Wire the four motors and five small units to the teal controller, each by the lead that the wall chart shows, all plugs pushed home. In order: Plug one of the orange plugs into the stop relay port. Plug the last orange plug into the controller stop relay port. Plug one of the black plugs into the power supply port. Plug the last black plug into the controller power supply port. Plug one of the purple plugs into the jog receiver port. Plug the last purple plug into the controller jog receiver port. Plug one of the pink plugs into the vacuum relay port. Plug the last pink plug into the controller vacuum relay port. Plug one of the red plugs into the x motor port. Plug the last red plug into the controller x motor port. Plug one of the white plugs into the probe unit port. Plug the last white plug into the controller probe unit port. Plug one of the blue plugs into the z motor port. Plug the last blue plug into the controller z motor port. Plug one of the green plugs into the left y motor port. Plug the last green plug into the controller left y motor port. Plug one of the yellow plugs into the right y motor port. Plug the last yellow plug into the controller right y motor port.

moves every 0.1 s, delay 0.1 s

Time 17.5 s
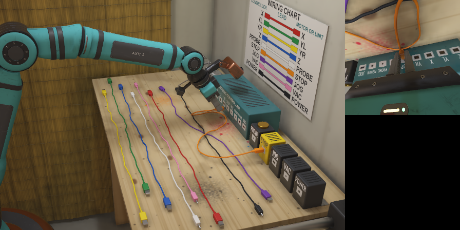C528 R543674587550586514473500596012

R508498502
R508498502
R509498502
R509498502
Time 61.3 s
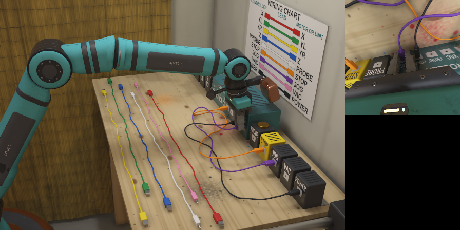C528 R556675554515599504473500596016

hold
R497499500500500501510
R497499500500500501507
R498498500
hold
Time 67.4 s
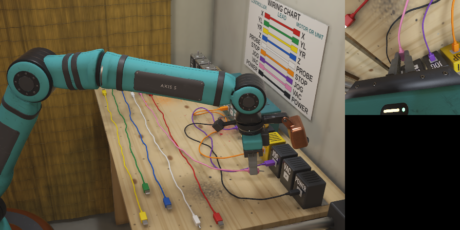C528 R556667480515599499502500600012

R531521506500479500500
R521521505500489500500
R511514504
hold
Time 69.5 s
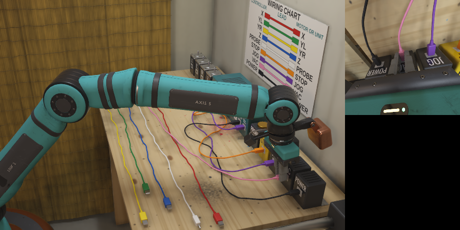C528 R575675485514599504473500596012

hold
hold
R498499500500500500510
R498499500500500500507
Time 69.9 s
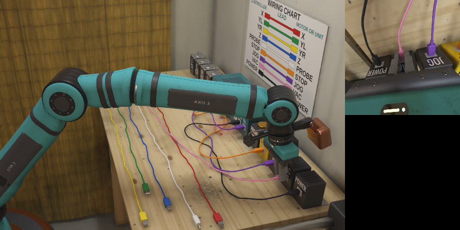C528 R575675485515599504473500596012

hold
hold
R497492501
R495480501500498500500
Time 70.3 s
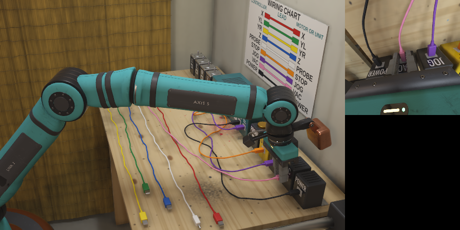C528 R575675484514599504474500596019

R489469507500495500500
R481462517500491500500
R470467533500487500500
R461475548500484500500
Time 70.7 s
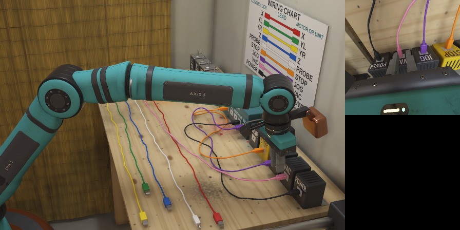C528 R570665489514599506465500594019

R454485559500482500500
R452493564500481500500
R451496566500480500500
R450498566500480500500
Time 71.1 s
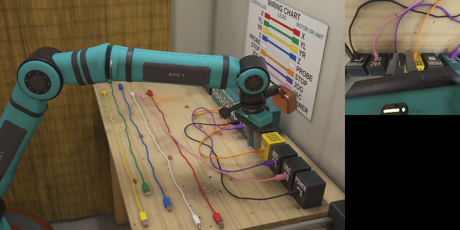C528 R557661506513599508448500586019

R450498566500480500500
R450499566500480500500
R451499567501480501500
R451499567501480501500
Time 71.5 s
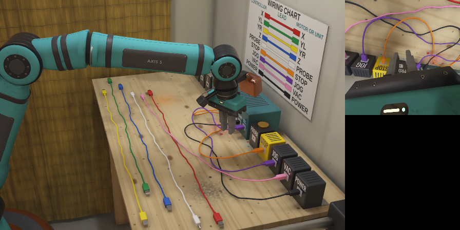C528 R538661531511599510428501569019

R451498567501480501500
R450498566500480500500
R450498566500480500500
R450499566501480500500
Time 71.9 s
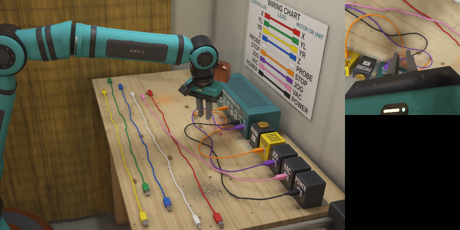C528 R522661554508599512413501550019

R451499566501480501500
R451499566501480501500
R451499566501480501500
R451498566501480500500
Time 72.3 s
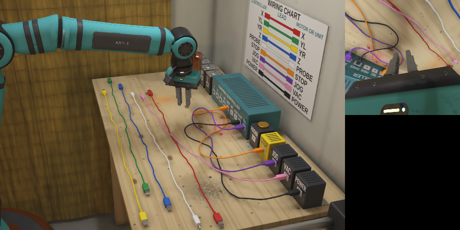C528 R507661573505599514405500531019

R451499566501480500500
R451498567501480500500
R451499566501480501500
R452499566501480501500
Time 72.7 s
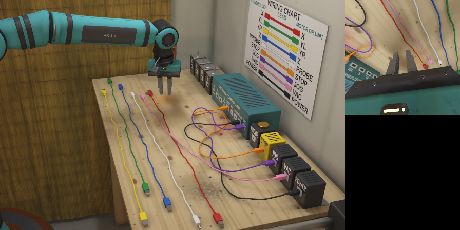C528 R489661598501599514400501505019

R454500563501481501500
R457503559501482500500
R463509551501484500500
R470516542501486501500
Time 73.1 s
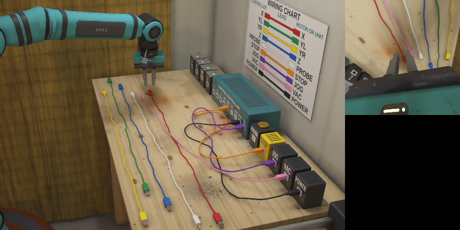C528 R476662617499599514401501486019

R479521530500489501500
R488525518
R494520509
R497512503501499500500
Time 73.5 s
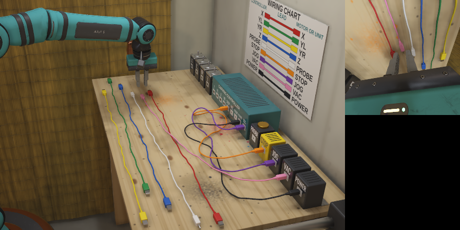C528 R469670627496599514403500474019

hold
hold
hold
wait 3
R500498498
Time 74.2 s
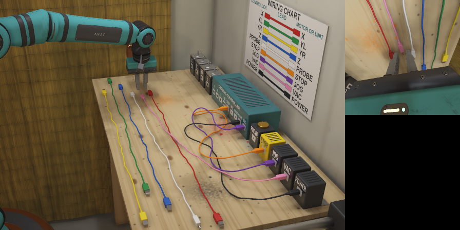C528 R468672627496599514404500473019

hold
hold
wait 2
R501506500500497500500
R503513501500494500500
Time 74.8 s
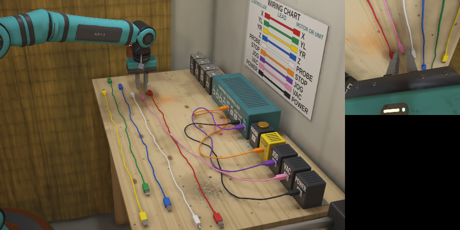C528 R469672627496599514404500473019

R502517502500494500500
R501516502
R499516502
R499517502
